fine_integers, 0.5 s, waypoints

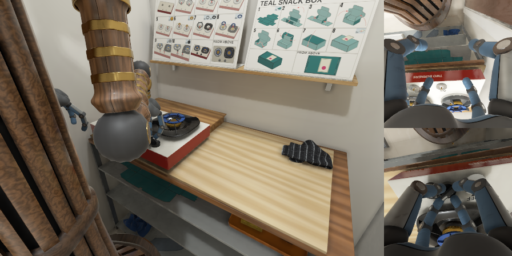R 343 -185 927, 0 0 -100, 99 16 0, 22, tips 0 -20 179, 27 0 179, 0 22 180, -27 0 178. L 268 139 983, 12 -7 -99, -22 97 -10, 120, tips 0 70 179, 69 0 179, 0 -69 179, -69 0 179. Base. Camera -374 -473 1362, 88 11 -47, 12 -99 -1
34304,-18532,92738,20352,23925,58,2235,0,-2031,17908,2683,-14,17865,-23,2165,18008,-2722,15,17847,26778,13907,98297,-3457,30076,-1305,11963,0,7012,17892,6895,-44,17881,20,-6910,17912,-6929,-7,17906,0,0,0

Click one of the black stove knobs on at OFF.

34297,-18559,93533,20295,23862,112,794,0,-582,17082,552,-11,16681,-20,-400,16478,-595,29,16668,26778,13913,98293,-3368,30078,-1343,11988,0,7000,17890,6936,-44,17883,20,-6951,17915,-6969,-7,17908,7,20,6
